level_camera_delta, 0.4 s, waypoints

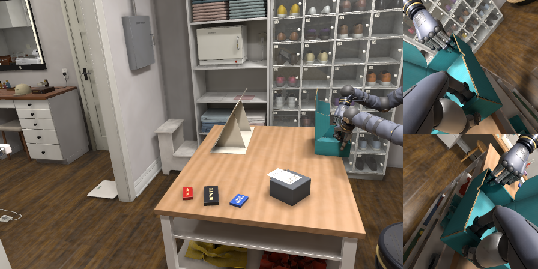R 732 632 1578, -17 98 5, -37 -2 -93, 4, tips 15 39 124, 23 58 125, 6 58 125, -10 41 64, -22 39 57. L 643 630 1354, -16 98 8, -37 2 -93, 8, tips 15 -35 125, 24 -57 126, 6 -58 125, -10 -40 66, -21 -39 59. Base. Camera 1523, -3 36 93, 100 7 0

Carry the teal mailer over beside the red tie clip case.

R500500500500500500496t504527487i498487494m499487494r500500496l501501497 L500500500500500500492t503473488i497512495m499515494r500500497l501500498 B500500500
